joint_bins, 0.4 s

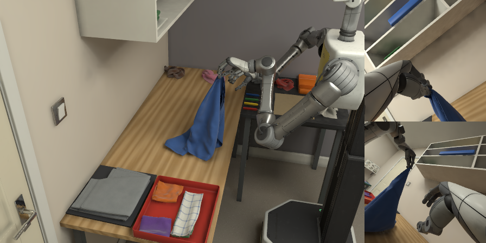R joints 11 76 -55 117 60 34 -3, 536 -288 244, 57 60 -55, 42 36 83, 49, tips 13 18 134, 25 83 135, 6 83 135, -12 83 131. L joints 36 7 -51 124 -35 -94 50, 585 -6 431, 67 0 -74, -74 1 -67, 0, tips 18 -46 135, 27 -56 136, 8 -54 135, -11 -51 132. Torso joints 858. Base. Camera 378 1663 1195, 20 -83 -53, -97 -24 0

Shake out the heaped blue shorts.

109 108 157 144 178 113 87 120 128 128 128 128 128 128 128 128 128 128 128 128 144 134 132 122 142 125 136 0 128 128 128 128 128 128 128 128 128 128 128 128 128 128 128 128
